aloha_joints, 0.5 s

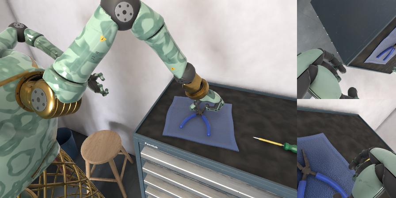R joints 151 29 -39 104 44 2 -22, 367 -475 1041, 19 12 -97, 42 -91 -3, 33, tips 13 8 92, 13 70 92, 5 37 62. L joints 107 23 53 114 39 -17 52, 312 -111 1091, -10 -97 24, 11 23 97, 19, tips 14 -17 91, 14 -62 91, 6 -36 62. Torso joints 774. Camera -97 -507 1416, 71 38 -59, 44 -90 -4
[1.868, 0.398, 0.920, 1.981, 0.688, -0.294, 0.908, 0.24, 0.014, -0.017, 0.091, 0.014, -0.062, 0.091, 0.006, -0.036, 0.062, 2.642, 0.501, -0.689, 1.824, 0.760, 0.035, -0.385, 0.41, 0.013, 0.008, 0.092, 0.013, 0.070, 0.092, 0.005, 0.037, 0.062, 0.774]

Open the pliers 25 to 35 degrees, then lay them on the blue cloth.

[1.867, 0.395, 0.920, 1.979, 0.690, -0.292, 0.909, 0.24, 0.014, -0.017, 0.091, 0.014, -0.062, 0.091, 0.006, -0.036, 0.062, 2.726, 0.402, -0.752, 1.917, 0.764, -0.011, -0.374, 0.41, 0.013, 0.008, 0.092, 0.013, 0.070, 0.092, 0.005, 0.037, 0.062, 0.774]
